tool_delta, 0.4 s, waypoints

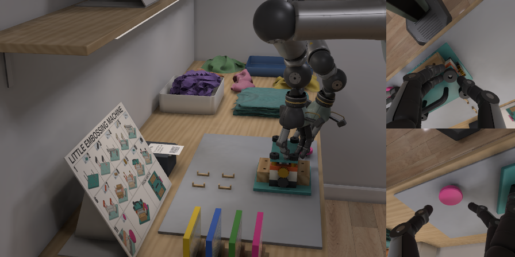R 379 697 1737, -30 94 17, -47 1 -88, 70, tips 0 -45 145, 23 103 129, 0 43 147, -23 101 131. L 285 632 1474, -1 100 1, -79 0 -62, 25, tips 0 22 145, 23 -19 147, 0 -21 147, -23 -100 131. Base. Camera 765, 0 35 94, 100 1 0

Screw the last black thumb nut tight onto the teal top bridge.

R500500500500500500501t500500500i500499500m500500500r500502498 L500501500500500476482t500492498i500507498m500507498r500501501 B500500500
